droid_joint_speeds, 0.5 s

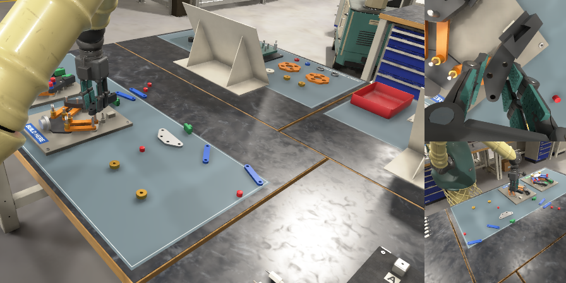R joints 137 16 32 105 -44 -50 48, 718 -83 93, 0 -1 -100, -2 -100 1, 32. Torso joints 561. Base. Camera -188 -677 648, 82 19 -54, 28 -95 9

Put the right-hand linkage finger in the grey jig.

[0.00, -0.01, 0.00, 0.00, 0.00, 0.01, 0.01, 0.80, 0.000, 0.000, 0.000, 0.000]
